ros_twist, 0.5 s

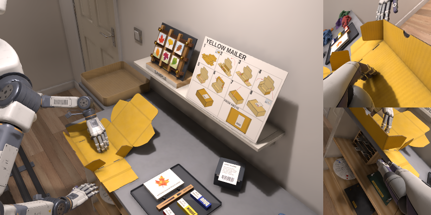R 157 -247 791, 15 9 -98, 86 48 18, 29, tips 56 104 74, 27 143 97, 4 153 102, -18 144 98, -40 123 85. L 383 23 835, 1 -2 -100, 10 99 -2, 96, tips 16 10 123, 21 -105 124, 4 -106 125, -13 -107 121, -28 -105 102. Base. Camera -53 -1118 1899, 49 65 -58, 79 -61 -1

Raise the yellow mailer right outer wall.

right_twist: {linear: {x: 0.006, y: 0.014, z: -0.035}, angular: {x: 0.00, y: 0.00, z: 0.00}}
right_gripper: {position: 0.029}
right_thumb: {thumb_x: 0.000, thumb_y: 0.000, thumb_z: 0.000}
right_index: {index_x: 0.000, index_y: 0.000, index_z: 0.000}
right_middle: {middle_x: 0.000, middle_y: 0.000, middle_z: 0.000}
right_ring: {ring_x: 0.000, ring_y: 0.000, ring_z: 0.000}
right_little: {little_x: 0.000, little_y: 0.000, little_z: 0.000}
left_twist: {linear: {x: 0.000, y: 0.000, z: 0.000}, angular: {x: 0.00, y: 0.00, z: 0.00}}
left_gripper: {position: 0.096}
left_thumb: {thumb_x: 0.000, thumb_y: 0.000, thumb_z: 0.000}
left_index: {index_x: 0.000, index_y: 0.000, index_z: 0.000}
left_middle: {middle_x: 0.000, middle_y: 0.000, middle_z: 0.000}
left_ring: {ring_x: 0.000, ring_y: 0.000, ring_z: 0.000}
left_little: {little_x: 0.000, little_y: 0.000, little_z: 0.000}
cmd_vel: {linear: {x: 0.000, y: 0.000}, angular: {z: 0.000}}
